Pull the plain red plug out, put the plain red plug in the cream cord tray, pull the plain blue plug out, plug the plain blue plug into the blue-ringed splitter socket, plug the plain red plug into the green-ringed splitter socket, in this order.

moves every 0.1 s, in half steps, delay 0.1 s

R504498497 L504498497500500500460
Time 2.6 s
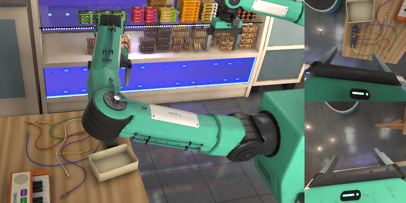C537 R582665564500600500404500473110e675623555 L478676501500600499403500474110e487633409

L504500499500504502460
L504504499499508506460
L506512501495516511460
R502498500 L511522505492526515460
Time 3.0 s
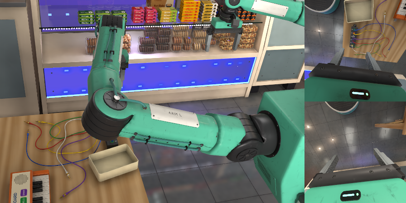C537 R582665563501600500404501473110e675623555 L479678501496600498402496480046e487633410

L513532508491534522465
L515540508488542526500
L515542508484548529500
L516544510480548527500
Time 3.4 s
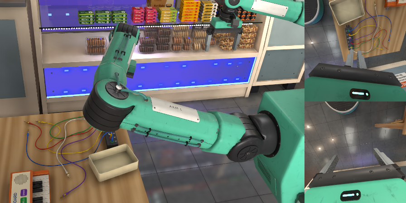C537 R582665564501600500404501473110e675623555 L481686504476597492403477512011e487628415

L515548508476548528500
L513548508474546528500
L511548508471546526500
L511548506469544525500
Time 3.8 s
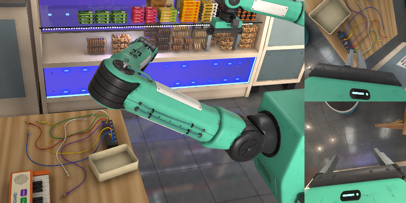C537 R582665564501600500404501473110e675623555 L483697506453587486420466550011e489619428

L511550505467542525500
L509550505465540523500
L509552505461538522500
L507554503459538522500
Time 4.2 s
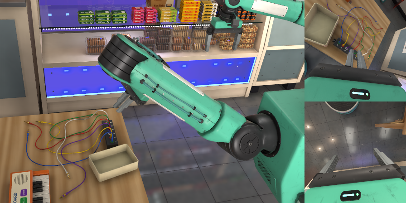C537 R582665564501600500404501473110e675623555 L485709507434572480446472579011e494613449

L507554503459534522500e516518611
L507554503460528520500e502548597
L504552501466524515500e493562576
L504544499473518512500e496550559
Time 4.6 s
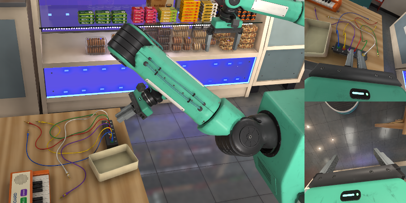C537 R582665564501600500404501473110e675623555 L486721508420555478468493595011e495621469

L504530499483510509500
L504520501491506505500
L504510499
hold
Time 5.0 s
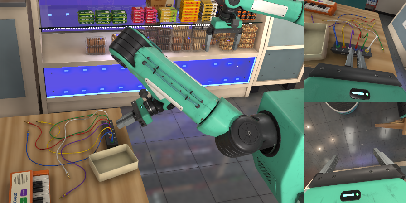C537 R583665564500600500404501473110e675623555 L486726509416550477474500597011e496625477

L502498498500500500500
hold
hold
hold
hold
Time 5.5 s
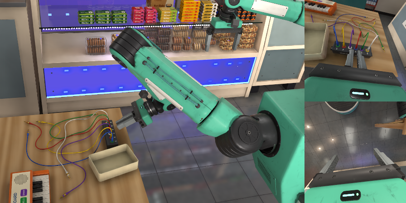C537 R582665564501600500404501473110e675623555 L486726509416550477474500597011e496625477

L504494497
hold
hold
hold
L498500498
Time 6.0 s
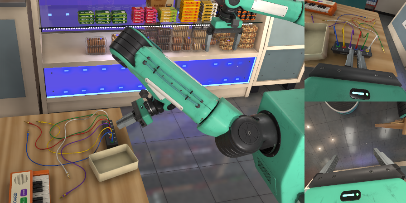C537 R582665564501600500404501473110e675623555 L486726509416550477474500597011e496625477

L493500497
L487504496
L481506497
L475506496
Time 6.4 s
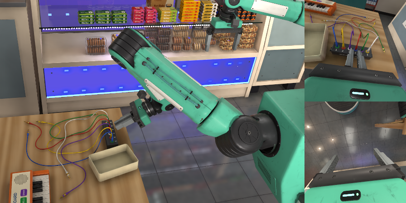C537 R582665564501600500404501473110e675623555 L483727508416550477474500597011e495626475

L475504494
L479502493
L481500493
L487498496
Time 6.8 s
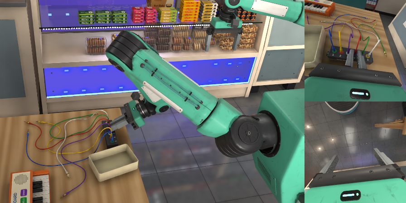C537 R582665564501600500404501473110e675623555 L478728507416550477474500597011e494626472

L493496497
hold
hold
L502496500500500500489
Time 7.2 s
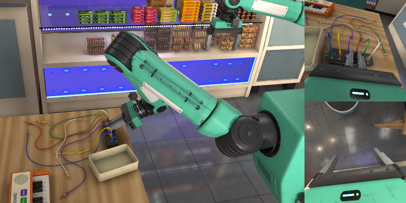C537 R582665564501600500404501473110e675623555 L477728507416550477474500597011e493626472

hold
L502498498
hold
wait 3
L502492498
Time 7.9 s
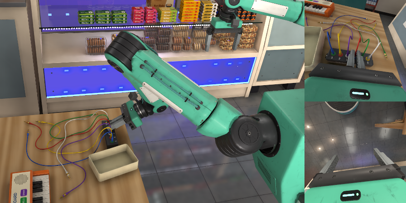C537 R582665564501600500404501473110e675623555 L477728507416550477474500597006e493626471

L502488498
L502478498
L504468499
L510458501
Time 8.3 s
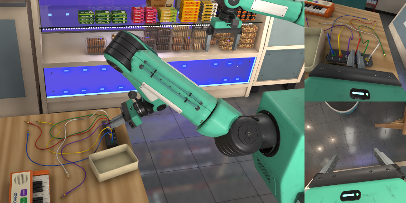C537 R582665564501600500404501473110e675623555 L477725507417550477474500597006e493624469

L516454500
L522448497499504496500
L527448490499506490500
L523460475497512482500
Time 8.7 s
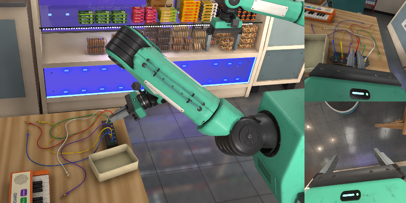C537 R582665564501600500404501473110e675623555 L481715506418553479476501597006e494617462

L515478462497518476500
L510492454496520470500
L509498452495520468500
L510500454496520470500
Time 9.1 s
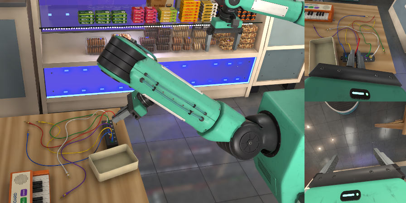C537 R582665563501600500404501473110e675623555 L483712497429569489491507599006e490617437

L510502454496520470500
L510502454495520468500
L505504453495522468500
L501506451496522470500
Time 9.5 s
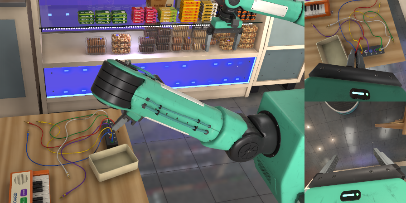C537 R582665564501600500404501473110e675624555 L484714487446584497510510599006e493617414

L499510452496520470500
L499512452495520468500
L499514452495520468500
L497516452495520468500
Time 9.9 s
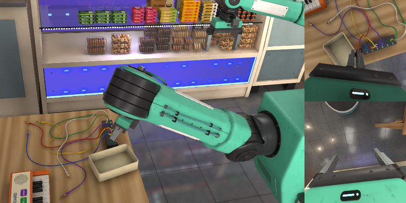C537 R582665564501600500404500473110e675624555 L484717477467594501527509596006e501611401

L497520454496522470500
L500526458496522470500
L502536461496520470500
L501548467496518472500
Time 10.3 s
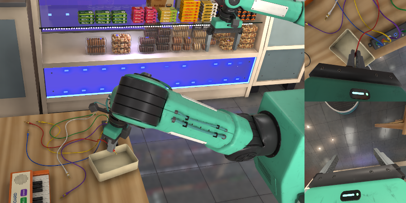C537 R582665564500600500404500473110e675624555 L484724468490599502543503590006e504613394

L503554477497516478500
L503542490
L503524495497502496500
L504508497
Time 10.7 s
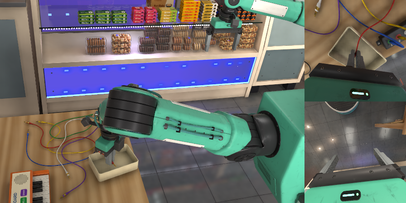C537 R582665564501600500404501473110e675624555 L484733465500600500550500587006e499619394

hold
hold
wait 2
L502500498
L502502498
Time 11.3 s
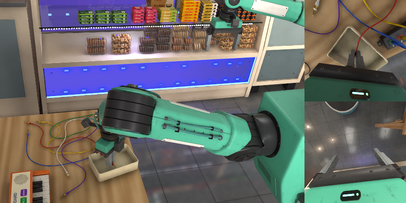C537 R582665564501600500404501473110e675624555 L484733465500600500550500587006e499619395

L502506500
L502508500
L502508500
L502506498
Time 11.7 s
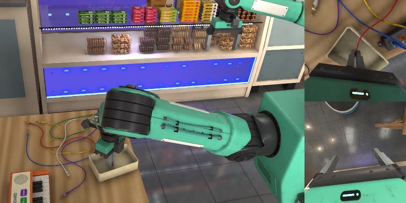C537 R582665564501600500404501473110e675624555 L484735465500600500550500587006e498620395

L502498498
hold
hold
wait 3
L504498499500500500512
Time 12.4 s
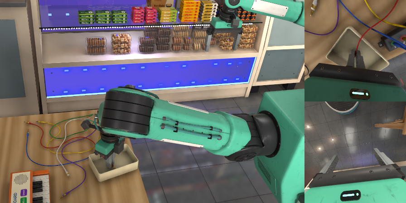C537 R582665564501600500404501473110e675624555 L484735465500600500549500587006e498620395

hold
L502498498
L502494498
L502486500500500502500
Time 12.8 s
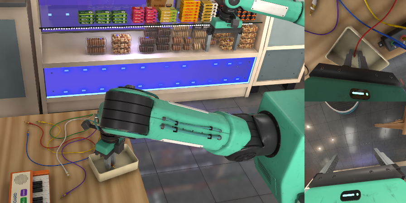C537 R582665564501600500404501473110e675624555 L484736465501600500549500587018e498620395

L502474502501498506500
L503462504501496510500
L503452510504490516500
L504448516505486521494
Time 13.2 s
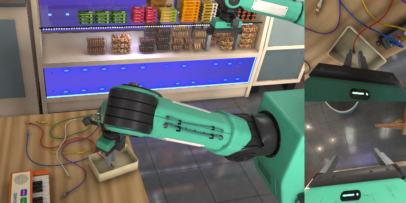C537 R582665564501600500404501473110e675624555 L484729466495600501547502588018e502615394

L507456521504482526500
L512470527504480530500
L517486532504480530500
L521496533504478530500
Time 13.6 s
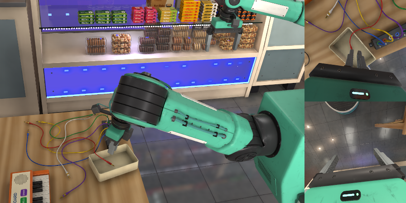C537 R582665564501600500404501473110e675624555 L486721472472596501532508594012e503611398

L521502535505478532500
L521502535505478532500
L519502534505480532500
L515502532505480532500
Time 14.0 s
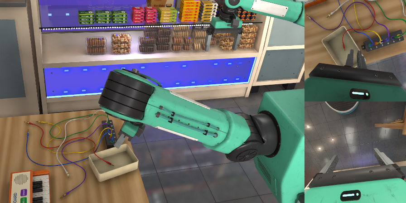C537 R582665564501600500404501473110e675624555 L489722479453588498516511598012e492621409

L511502531505480532500
L506502527504480530500e444630546
L501502520504482526500e456642531
L497502510503486520500
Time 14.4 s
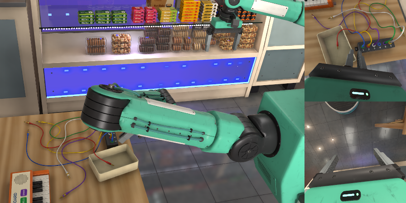C537 R582665564501600500404501473110e675624555 L491723486435576493500509600012e481647419

L499500504502490516500
L501498508502492514500
L502498512502492514500e507446576
L500504512502488516500e511446591
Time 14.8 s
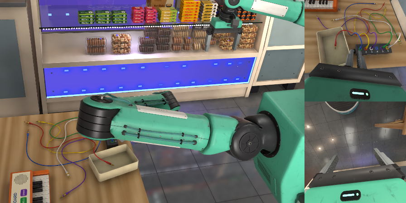C537 R582665563501600500404501473110e675624555 L490723488427568488491507599012e480644430

L498508514503484522500e516452613
L494514517503484524500e521460620
L494516513503486522500e526470609
L493516507502488516500e524478585
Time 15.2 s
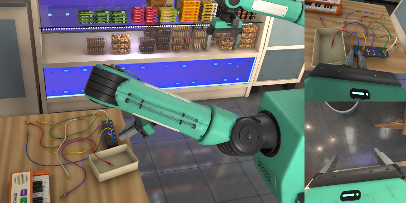C537 R582665564501600500404501473110e675623555 L489726492419555481479502598012e484635454

L494512501501492510500e518488554
L496506499e512492531
L499502496500500502500
L502498498
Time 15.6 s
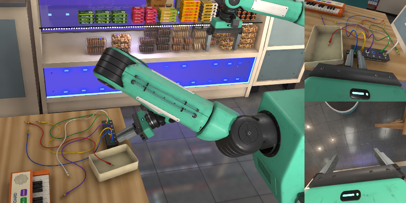C537 R582665564501600500404501473110e675623555 L487728493416550478474500597012e487633462

hold
hold
L498498498e503494504
L493498497e507486507
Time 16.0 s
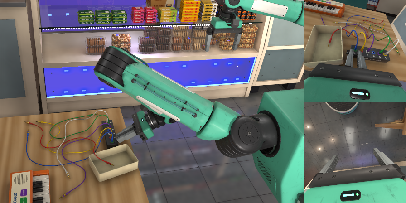C537 R582665564501600500404501473110e675623555 L487729492416550478475500597012e487633462

L489496495500498500500e509482507
L483496494e506484499
L481498495e501490492
L481498495e496496486
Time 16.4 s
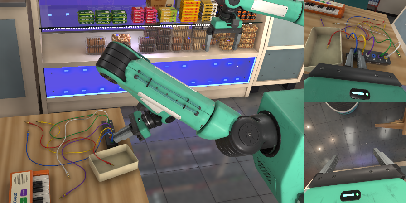C537 R582665564501600500404501473110e675624555 L483728492416550477474500596012e488629461

L487498494e497500490
L491496495e497498494
hold
hold
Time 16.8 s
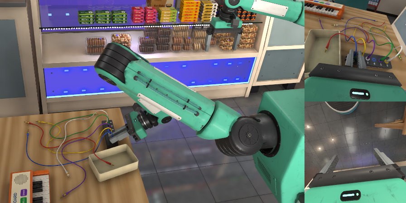C537 R582665564501600500404501473110e675623555 L481728491416550477474500596012e488629459

L504498499500500500488
hold
hold
hold
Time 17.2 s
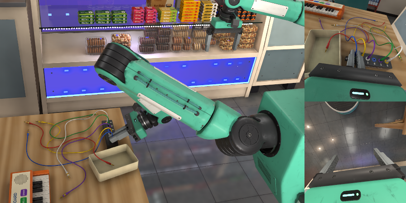C537 R582665564501600500404501473110e675623555 L481728491417550477474500596006e488629459

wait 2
L502494500
L502490500
L502484500
L502474500
L506464499
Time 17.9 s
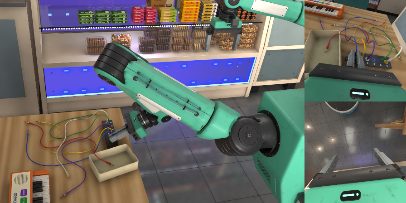C537 R582665564501600500404501473110e675623555 L481726491417551477474500597006e488628457

L510458503
L515456508
L518454516
L514456530
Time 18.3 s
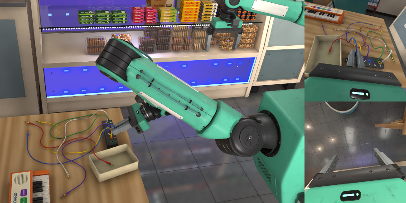C537 R582665564501600500404501473110e675623555 L484717493417550477474500597006e490622455

L506464544
L493484551
L483504551502500500500
L477522540
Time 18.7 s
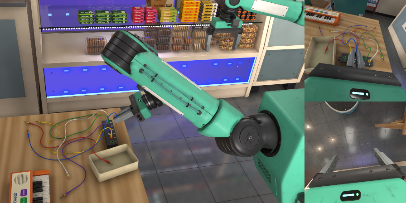C537 R582665564501600500404501473110e675623555 L482714504417550477473500596006e492620461

L475532526
L479534509
L484530500
L492520497
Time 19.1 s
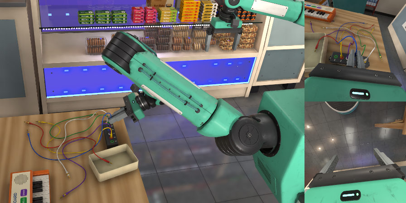C537 R582665564501600500404501473110e675623555 L477721507417550477473500596006e492624465

L497512496
L502504498
hold
hold
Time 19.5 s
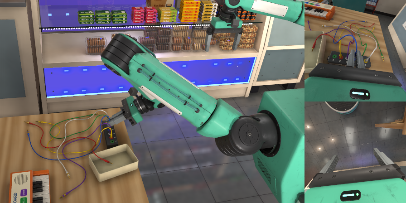C537 R582665564501600500404501473110e675623555 L477723507417550477474499596006e491625466

hold
L502498498
L504502499498500502500
L504506499
L502508500
L502508498
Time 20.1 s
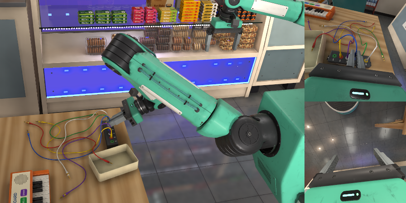C537 R582665564501600500404501473110e675623555 L477724507416549477474500596006e492626468

L502508498
L502508498
L502510498
L502512498502500498500
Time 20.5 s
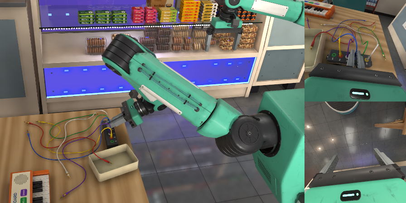C537 R583665564500600500404501473110e675623555 L477726507416549477474500596006e492627469

L502512498501500496500
L502514498
L502518498
L502516498
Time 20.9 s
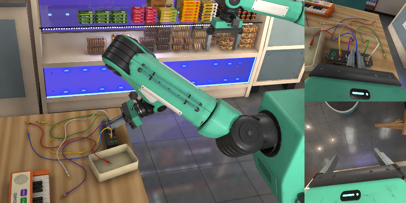C537 R583665563500600500404500473110e675623555 L477728507416550478474499597006e491629470

L502512498501500494500
L502512498501500494500
hold
hold
